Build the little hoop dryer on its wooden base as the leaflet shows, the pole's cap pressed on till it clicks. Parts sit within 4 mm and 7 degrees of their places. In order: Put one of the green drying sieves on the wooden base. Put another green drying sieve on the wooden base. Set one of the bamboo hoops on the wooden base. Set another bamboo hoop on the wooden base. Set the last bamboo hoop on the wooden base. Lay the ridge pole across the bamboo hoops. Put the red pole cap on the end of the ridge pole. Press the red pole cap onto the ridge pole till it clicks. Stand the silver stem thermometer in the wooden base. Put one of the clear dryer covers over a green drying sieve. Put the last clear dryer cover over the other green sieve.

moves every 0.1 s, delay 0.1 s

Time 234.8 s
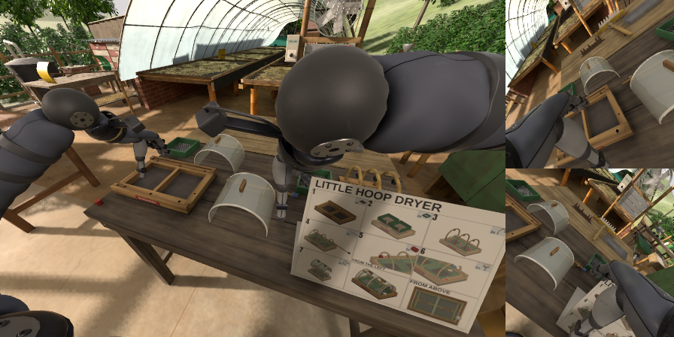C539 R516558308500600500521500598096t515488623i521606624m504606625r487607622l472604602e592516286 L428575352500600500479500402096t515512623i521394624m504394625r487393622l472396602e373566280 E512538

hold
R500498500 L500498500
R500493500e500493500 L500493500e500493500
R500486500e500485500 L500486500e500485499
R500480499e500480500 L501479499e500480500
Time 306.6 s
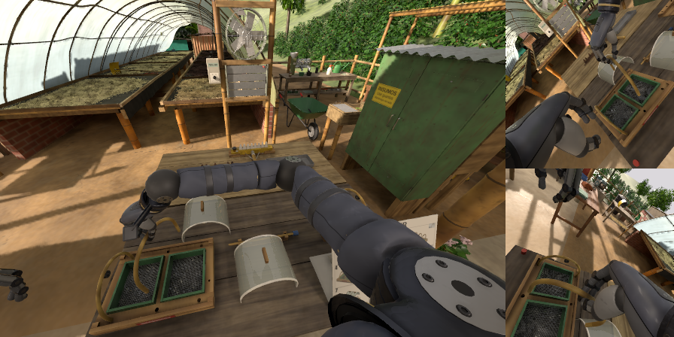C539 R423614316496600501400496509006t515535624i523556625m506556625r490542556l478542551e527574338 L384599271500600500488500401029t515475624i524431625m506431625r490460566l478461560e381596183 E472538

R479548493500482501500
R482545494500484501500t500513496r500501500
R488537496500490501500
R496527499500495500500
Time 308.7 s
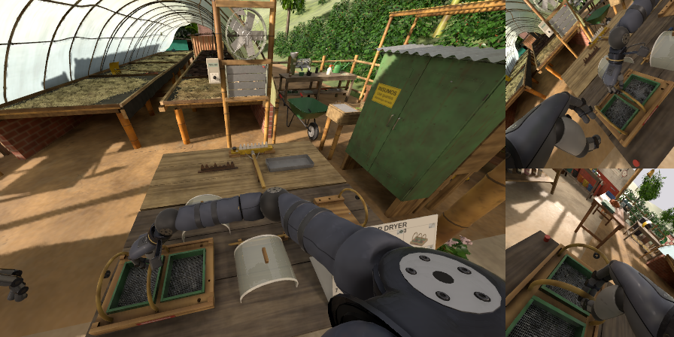C539 R414652313495600499402495482006t514535624i523556625m506556625r490543556l478542551e518593327 L384599271500600500488500401029t515475624i524431625m506431625r490460566l478461560e381596183 E472538

R500500500t501509497i499496498m500495497
Rt500503499i500498499m500498499
Rt500499500i500501500m500501500
Rt500498500i500502500m500502500
Rt500497500i500504500m500504500
Rt500496500i500504500m500505500
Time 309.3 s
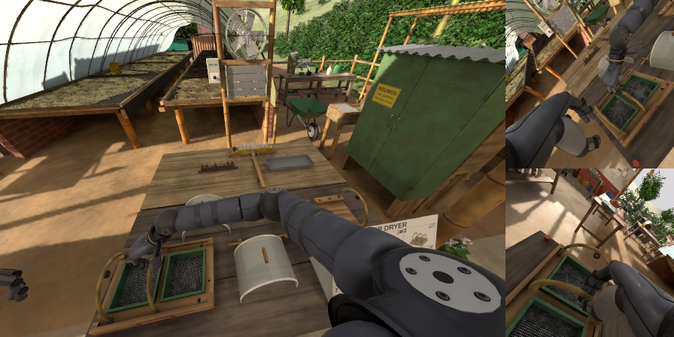C539 R414652313495600499402495483009t514533624i523557625m506557625r490543556l478542551e518593327 L384599271500600500488500401029t515475624i524431625m506431625r490460566l478461560e381596183 E472538

Rt500496500i500506501m500507501r500498503l500499504
Ri500505501r500499503l500499503
Rt501499500m500503500r500498506l501498505
Rr500500504l500500503
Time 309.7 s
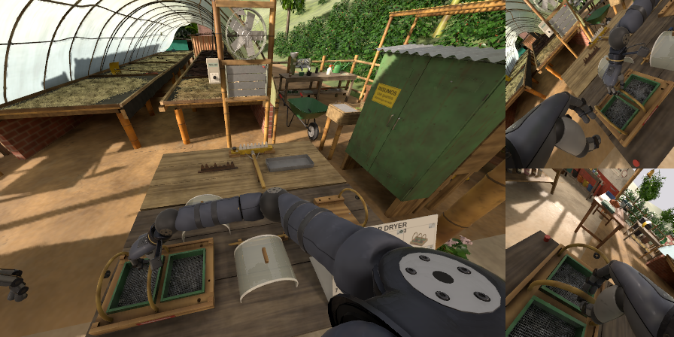C539 R414652313495600499402495482020t514529624i523563625m506564626r490542559l478541553e518593327 L384599271500600500488500401029t515475624i524431625m506431625r490460566l478461560e381596183 E472538

Ri500501500r500500504l500500503
R500492500r500500502l500500502
R501482500r500500502
R510480504499504500500r500500502l500500501
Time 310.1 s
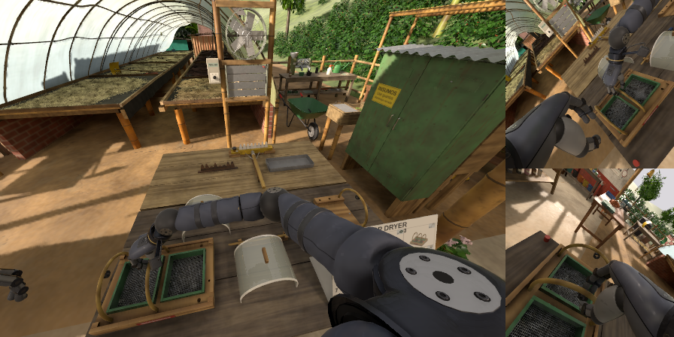C539 R414651313495600499402495483022t515528624i523565626m506565625r490541564l478540557e518592327 L384599271500600500488500401029t515475624i524431625m506431625r490460566l478461560e381596183 E472538

R522486508499509500500l500500501
R534492513500514500500r500499501
R543496515500517499500r500499501
R546498517500519499500l501499501e545502508
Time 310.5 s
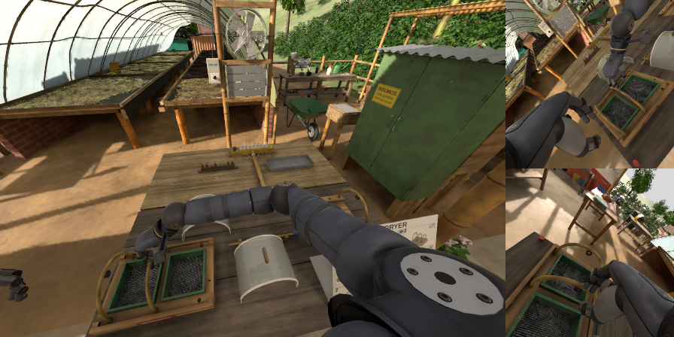C539 R423644316495600499400495495022t515528624i523565626m506565625r490541565l478540559e528591332 L384599271500600500488500401029t515475624i524431625m506431625r490460566l478461560e381596183 E472538

R546499516499519500500e545503505
R545499516499519500500e544504501
R545499516500519499500e542504498
R545499517500519499500e541501497
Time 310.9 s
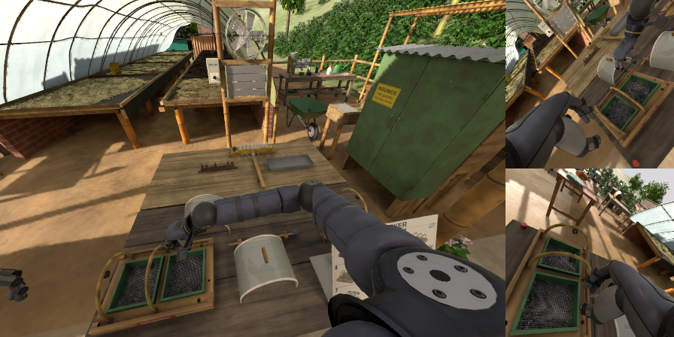C539 R442644323495600500403495524022t515528624i523565626m506565625r490540566l479539559e548592334 L384599271500600500488500401029t515475624i524431625m506431625r490460566l478461560e381596183 E472538

R546499516500519499500t500499500i500501500
R546499516500519499500
R546499517499519499500
R545499517499519499500
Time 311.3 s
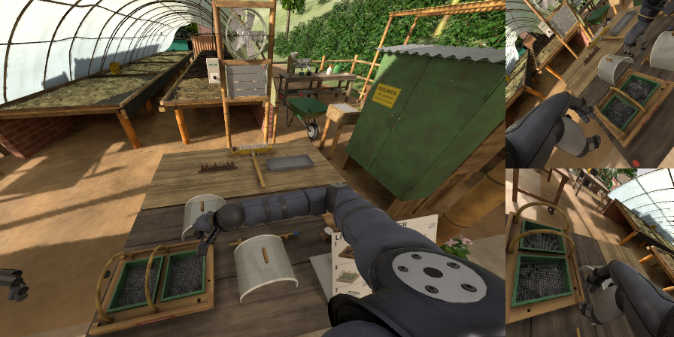C539 R463643330496600502414496551023t515528624i523566626m506565625r490540566l479539559e566593331 L384599271500600500488500401029t515475624i524431625m506431625r490460566l478461560e381596183 E472538

R545499516500519499500
R545499516500518499500e535489490
R546498517500518499500m500501500e533486490
R546499517500519499500e532486489
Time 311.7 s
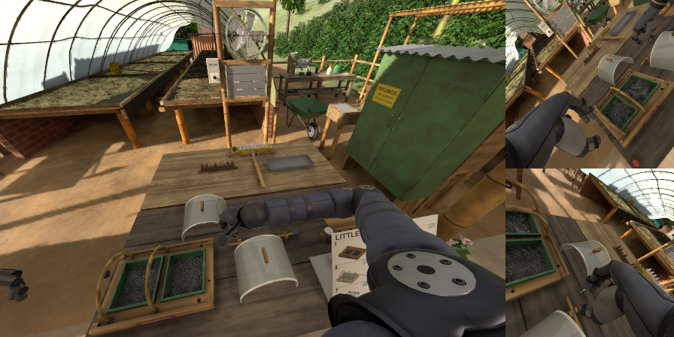C539 R483642338497600502432497573023t515528624i523566626m506565625r490540566l479539559e582590327 L384599271500600500488500401029t515475624i524431625m506431625r490460566l478461560e381596183 E472538

R545499516500519499500
R545498516500519500500
R545499517500519500500
R545499517500519499500
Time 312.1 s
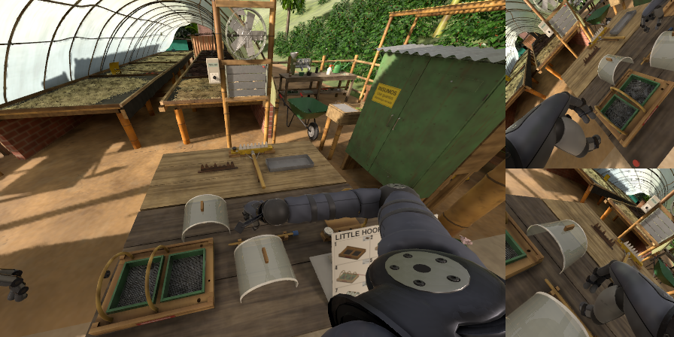C539 R503642345498600503456497589024t515528624i523566626m506566625r490540566l479539559e596584321 L384599271500600500488500401029t515475624i524431625m506431625r490460566l478461560e381596183 E472538

R546499516499519499500
R546498517499519500500
R546499517500519500500
R545498517500519499500
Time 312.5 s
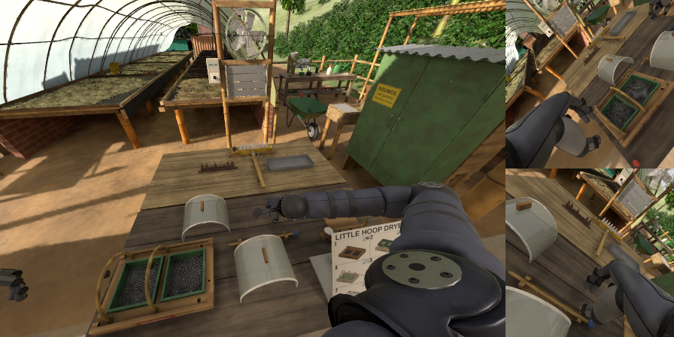C539 R523641352499600502483498599024t515528624i523566626m506566625r490540566l479539559e607576315 L384599271500600500488500401029t515475624i524431625m506431625r490460566l478461560e381596183 E472538

R545498516500519499500
R545499516500519500500
R546499517500519500500
R546498517499519500500
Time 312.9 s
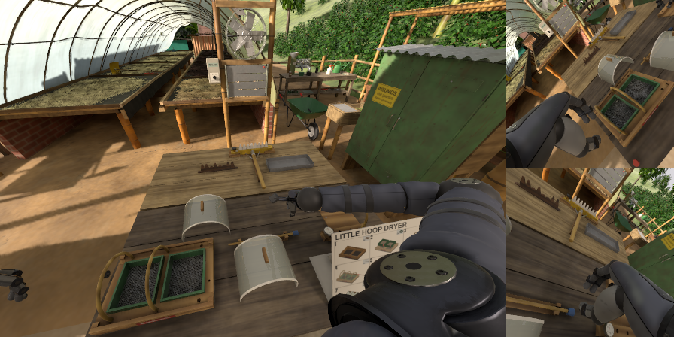C539 R543640359499600502512498599024t515528624i523566626m506566625r490540566l479539559e614567309 L384599271500600500488500401029t515475624i524431625m506431625r490460566l478461560e381596183 E472538

R546498517499519500500
R545499517500519500500
R545499517500519499500
R546498516500519499500
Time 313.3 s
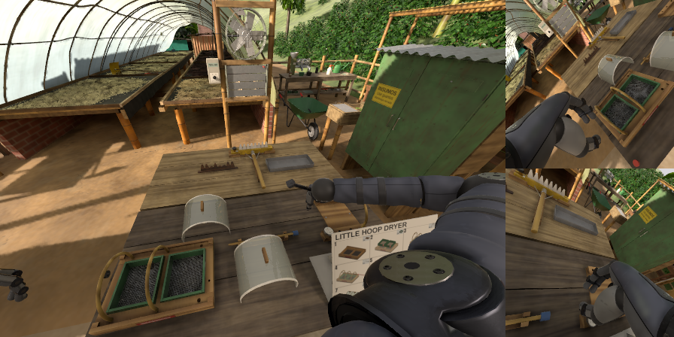C539 R563640367499600502540499592024t515528624i523566626m506566625r490540566l479539559e617560304 L384599271500600500488500401029t515475624i524431625m506431625r490460566l478461560e381596183 E472538

R546498516500519500500
R546498517500518500500
R545498517500518500500
R545498517500519500500
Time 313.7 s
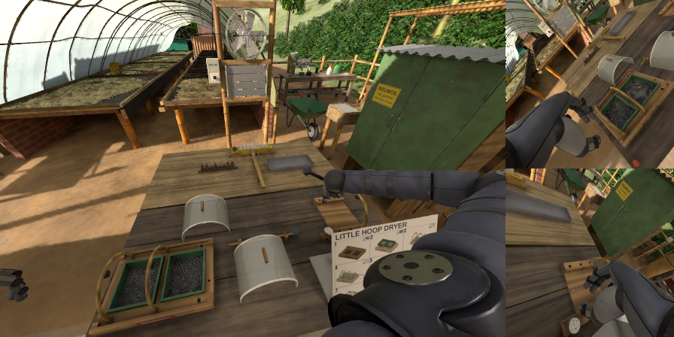C539 R583639374500600501564499577024t515528624i523566626m506566625r490540566l479539559e619556302 L384599271500600500488500401029t515475624i524431625m506431625r490460566l478461560e381596183 E472538

R545499517500519500500
R545499516500519500500
R546498516500519500500
R546498517500519500500
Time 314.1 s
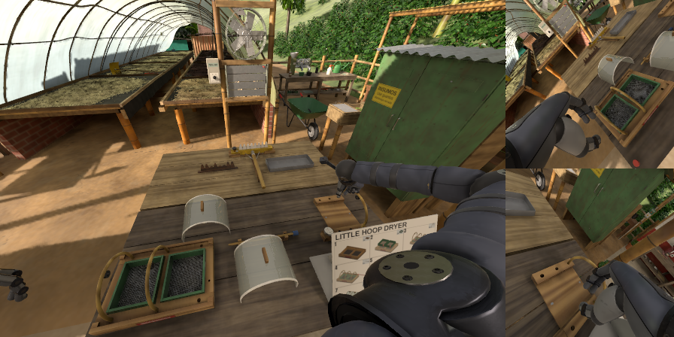C539 R603639381500600501583500555024t515528624i523566626m506566625r490540566l479539559e619557302 L384599271500600500488500401029t515475624i524431625m506431625r490460566l478461560e381596183 E472538

R545498517499519500500
R544498516499518499500
R542499515500517499500e489514515
R530505511501513499500e489511514
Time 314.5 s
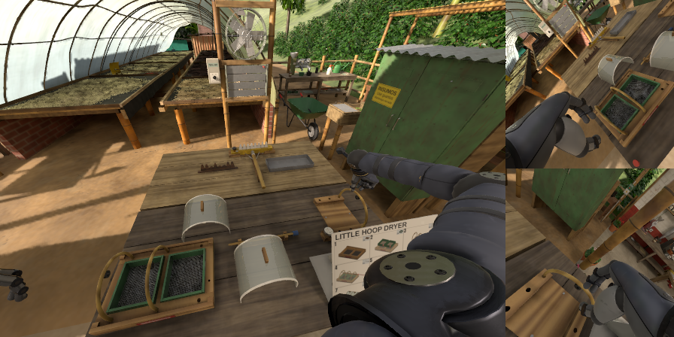C539 R623638389499600500596501529024t515528624i523566626m506566625r490540566l479539559e616562306 L384599271500600500488500401029t515475624i524431625m506431625r490460566l478461560e381596183 E472538

R515511506501507499500
R505511501
R501505500
hold
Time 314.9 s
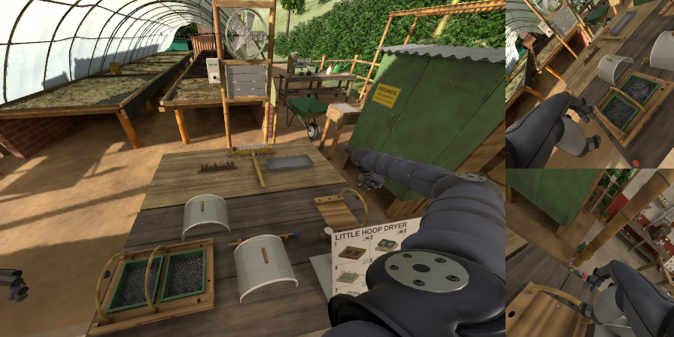C539 R632641392500600500599500517024t515528624i523566626m506566625r490540566l479539559e612566310 L384599271500600500488500401029t515475624i524431625m506431625r490460566l478461560e381596183 E472538

hold
R500507500
R500515500
R500519500
